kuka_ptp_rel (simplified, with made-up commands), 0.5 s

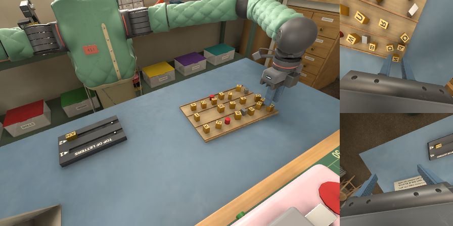R joints 114 67 -84 111 -71 112 -132, 632 -408 274, 0 0 -100, 0 100 0, 110. L joints 102 64 -97 95 95 -93 37, 788 495 51, 0 0 -100, -11 99 0, 26. Torso joints 455. Camera 1119 37 442, -72 22 -66, 36 93 -8

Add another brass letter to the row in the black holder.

L: PTP_REL {A1 -0.50, A2 0.10, A3 -1.40, A4 0.27, A5 -0.37, A6 1.80, A7 0.05}
